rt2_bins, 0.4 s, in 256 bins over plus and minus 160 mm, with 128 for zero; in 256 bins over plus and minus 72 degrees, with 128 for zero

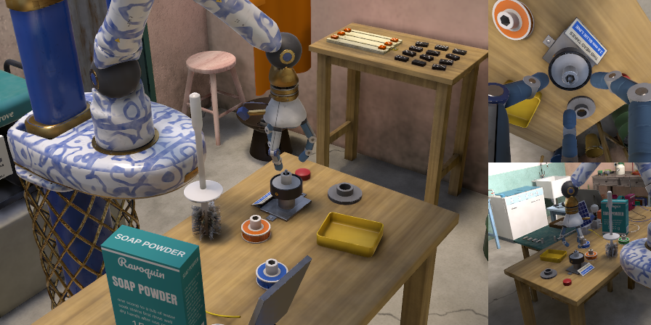R 433 122 964, 0 1 -100, -12 99 1, 56, tips 0 -36 146, 31 18 146, -31 18 147. Base. Camera 1115 -973 1715, -51 70 -51, 82 57 -5

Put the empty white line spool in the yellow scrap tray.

0 128 128 109 128 128 128 178 128 134 128 123 126 128 134 124 128 128 128 128
